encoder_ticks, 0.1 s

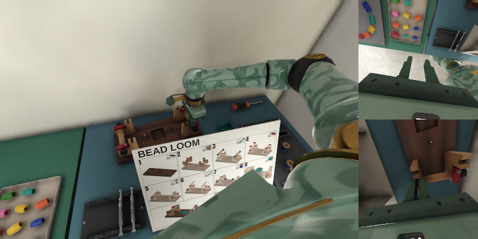R joints 71 56 -88 103 101 -91 -4, 429 -291 96, 0 0 -100, 98 -18 -1, 8. L joints 102 71 -87 126 145 -124 78, 342 311 310, -7 0 -100, -35 -94 2, 32. Torso joints 423. Base. Head -31 50. Camera 106 -39 609, 55 -32 -77, -51 -86 0
2853,2684,1043,3220,3193,1014,2006,8,3207,2858,1058,3477,3697,638,2938,32,423,0,0,2048,1699,2622

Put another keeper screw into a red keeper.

2844,2679,1042,3212,3183,1023,1999,0,3207,2858,1058,3477,3697,638,2938,32,423,0,0,2048,1698,2621
